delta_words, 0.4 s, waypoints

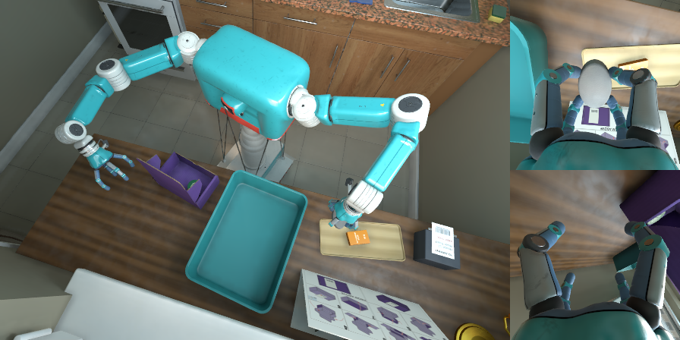R -511 870 371, 45 81 -39, 72 -58 -38, 106, tips 0 -59 123, 59 0 124, 0 60 123, -60 0 123. L 298 843 207, 1 100 -1, 79 0 62, 53, tips 0 33 123, 33 0 123, 0 -34 123, -34 0 123. Base. Camera 991, 1 91 41, 100 -1 0

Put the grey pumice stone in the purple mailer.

Rt500500500i500500500m500500500r500500500 L left 140 down 1 away 53 cw 9 close 15t500488496i483500495m500517495r517500495 B500500500
